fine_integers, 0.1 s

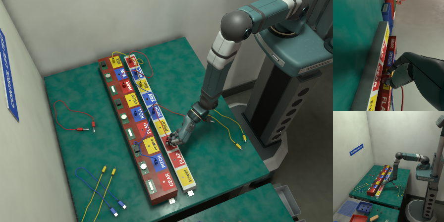R 628 158 62, 67 -30 -67, 52 84 14, 0, tips 13 37 124, 16 58 126, 7 45 63. Base. Camera 879 729 1226, -21 -51 -83, -92 38 0
62830,15809,6198,6940,22051,-1209,1,1314,3681,12393,1560,5830,12615,669,4534,6292,0,0,0

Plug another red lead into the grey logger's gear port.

62918,15794,6392,6930,22152,-1287,0,1851,6170,11363,2120,3071,11366,667,4529,6275,-4,0,-2
